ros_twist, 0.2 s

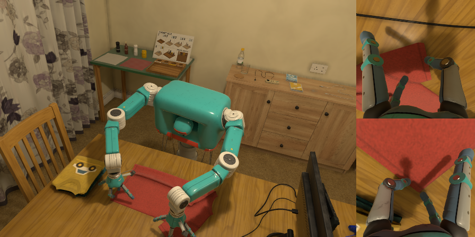R 605 -113 36, 0 0 -100, 99 11 0, 31, tips 0 -22 123, 95 0 110, 0 22 123, -96 0 108. L 639 238 48, 2 0 -100, 99 10 2, 51, tips 0 32 123, 93 0 112, 0 -32 123, -96 0 109. Base. Camera 1208 476 1056, -75 -35 -56, -47 88 7

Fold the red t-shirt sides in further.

right_twist: {linear: {x: 0.010, y: 0.002, z: -0.024}, angular: {x: 0.00, y: 0.00, z: 0.00}}
right_gripper: {position: 0.032}
right_thumb: {thumb_x: 0.000, thumb_y: 0.000, thumb_z: 0.000}
right_index: {index_x: 0.000, index_y: 0.000, index_z: 0.000}
right_middle: {middle_x: 0.000, middle_y: 0.000, middle_z: 0.000}
right_ring: {ring_x: 0.000, ring_y: 0.000, ring_z: 0.000}
left_twist: {linear: {x: 0.022, y: 0.016, z: -0.041}, angular: {x: 0.00, y: 0.02, z: 0.03}}
left_gripper: {position: 0.052}
left_thumb: {thumb_x: 0.000, thumb_y: 0.000, thumb_z: 0.000}
left_index: {index_x: 0.000, index_y: 0.000, index_z: 0.000}
left_middle: {middle_x: 0.000, middle_y: 0.000, middle_z: 0.000}
left_ring: {ring_x: 0.000, ring_y: 0.000, ring_z: 0.000}
cmd_vel: {linear: {x: 0.000, y: 0.000}, angular: {z: 0.00}}
